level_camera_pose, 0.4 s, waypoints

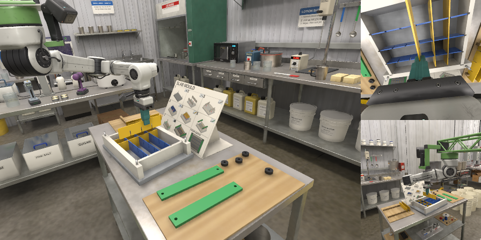R -185 371 869, -2 100 -1, -63 0 78, 2. Base. Camera 526, -3 39 92, 100 7 0
R454593467498600499437500578002 B500500500

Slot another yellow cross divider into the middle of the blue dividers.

R454602467500600500437500578000
